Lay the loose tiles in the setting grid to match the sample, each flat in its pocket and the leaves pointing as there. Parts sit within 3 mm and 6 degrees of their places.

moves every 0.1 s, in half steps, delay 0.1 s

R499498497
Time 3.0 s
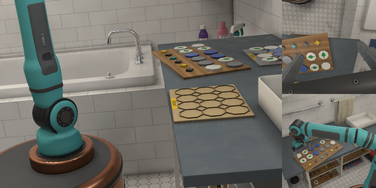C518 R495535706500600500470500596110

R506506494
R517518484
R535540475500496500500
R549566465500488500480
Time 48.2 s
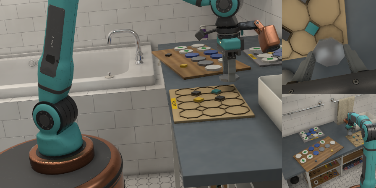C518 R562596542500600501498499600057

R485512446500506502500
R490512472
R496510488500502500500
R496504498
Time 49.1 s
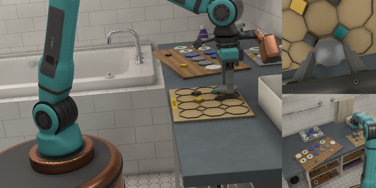C518 R559599532500600500501500600057

R498518500
R500512502
R498506502
R498502502500500500514
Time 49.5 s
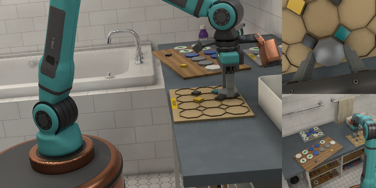C518 R559602532500600500501500600057

hold
hold
hold
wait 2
R498480504
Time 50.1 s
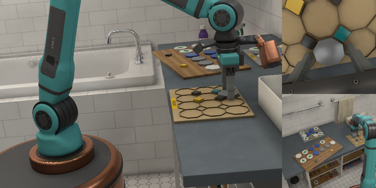C518 R559603532500600501501499600071

R496462512
R495450544498498500500
R491452582
R489462614500494500500
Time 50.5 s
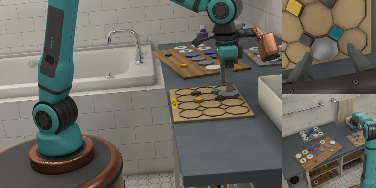C518 R559596539500600500501500600071

R489474628500492500497
R488482632502492500500
R488484634502492500500
R486488634502492500500
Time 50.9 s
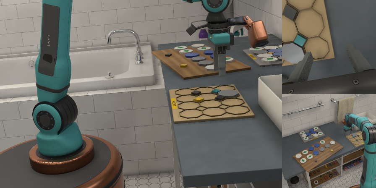C518 R557592562500600500496500600068

R488490636500492500497
R488494636502492500500
R488494636502492498500
R487496635502492498500
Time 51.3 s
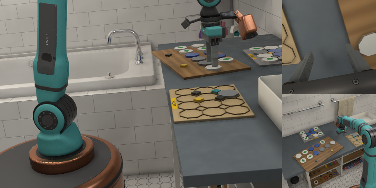C518 R555591587500600500491500600065

R487496635502492500500
R488498635502492500500
R488500636502492500500
R488502638502492500500
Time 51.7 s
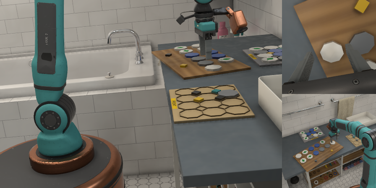C518 R553591611500600500485500599065

R488504636502492500500
R489508632502492500500
R489510622500492500500
R492512598500492500500
